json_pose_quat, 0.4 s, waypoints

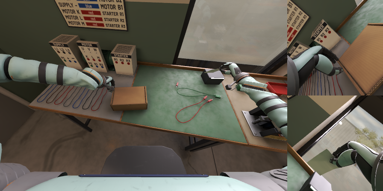R 603 -500 1040, 76 9 -65, 64 7 76, 0, tips 13 36 103, 17 45 104, 4 45 105. L 481 192 991, 3 -1 -100, -100 9 -3, 24, tips 13 -21 105, 17 -58 105, 3 -58 105. Base. Head 0 50. Camera 100 -1 1435, 59 0 -80, 0 -100 0
{"right": {"position": [0.603, -0.500, 1.040], "rotation": [0.277, 0.605, 0.676, 0.316], "gripper": 0.000, "thumb": [0.013, 0.036, 0.103], "index": [0.017, 0.045, 0.104], "middle": [0.004, 0.045, 0.105]}, "left": {"position": [0.481, 0.192, 0.991], "rotation": [0.005, -0.676, 0.737, -0.015], "gripper": 0.024, "thumb": [0.013, -0.021, 0.105], "index": [0.017, -0.058, 0.105], "middle": [0.003, -0.058, 0.105]}, "base": [0.000, 0.000, 0.000], "head": [0.001, 0.874]}

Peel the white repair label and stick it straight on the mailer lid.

{"right": {"position": [0.578, -0.384, 1.041], "rotation": [0.226, 0.496, 0.755, 0.364], "thumb": [0.014, 0.042, 0.101], "index": [0.017, 0.040, 0.102], "middle": [0.004, 0.043, 0.104]}, "left": {"thumb": [0.013, -0.020, 0.105]}}
